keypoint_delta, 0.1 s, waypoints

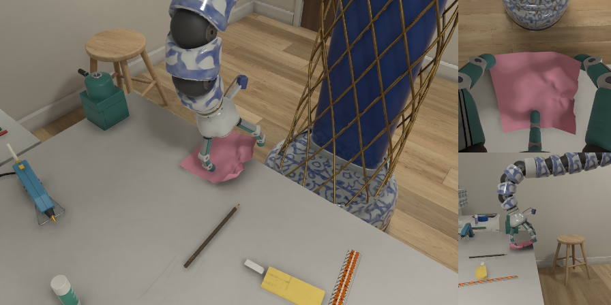R 7 576 635, 28 91 32, 35 21 -91, 121, tips 0 -67 147, 57 34 147, -62 37 144. Camera 618, 0 69 72, 100 -1 0

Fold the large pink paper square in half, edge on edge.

R502507501506497496502496513t500500500i500500500m513493504
